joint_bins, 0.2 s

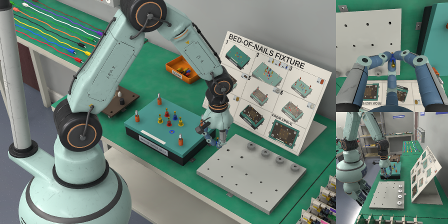R joints 30 24 119 8 30 -93, 351 -211 896, 0 0 -100, 55 84 0, 7, tips 0 -10 146, 11 6 146, -11 6 146. Torso joints 281. Base. Camera -673 -949 2081, 56 52 -64, 65 -76 -5

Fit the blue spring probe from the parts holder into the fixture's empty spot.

122 109 133 124 141 152 0 128 128 128 128 128 128 128 128 128 128 128 128 128
